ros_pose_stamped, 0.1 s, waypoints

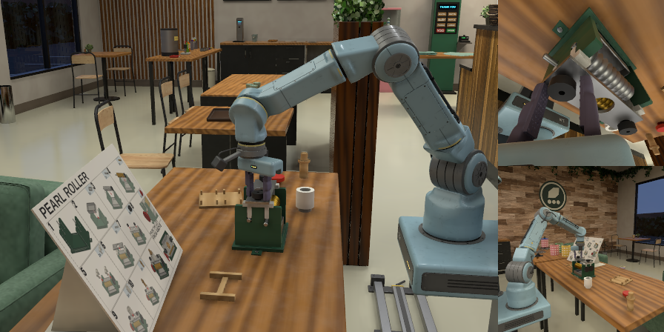R 566 195 142, -1 -1 -100, 85 -53 0, 39. Base. Camera 399 1388 547, 14 -95 -27, -99 -14 0
pose: {position: {x: 0.5660, y: 0.1955, z: 0.1416}, orientation: {x: 0.875, y: 0.483, z: -0.005, w: 0.002}}
gripper: {position: 0.0390}
base: {forward: 0.0000, left: 0.0000, turn_left: 0.000}

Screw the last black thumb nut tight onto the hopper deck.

pose: {position: {x: 0.5683, y: 0.2049, z: 0.1428}, orientation: {x: 0.730, y: 0.684, z: -0.008, w: 0.000}}
